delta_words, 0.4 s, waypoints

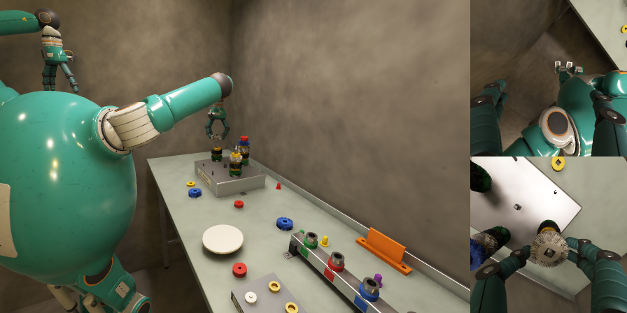R -80 284 1132, -1 100 1, -92 -1 39, 50, tips 0 -33 145, 12 33 146, -12 33 146. L -674 62 927, 0 100 0, 94 0 -35, 126, tips 0 75 145, 12 -74 147, -12 -74 147. Base. Camera 489, 1 33 94, 100 -3 0

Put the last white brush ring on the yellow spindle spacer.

R right 1 down 40 tipaway 0 close 15t500514497i500489498m500489498 L right 0 B500500500
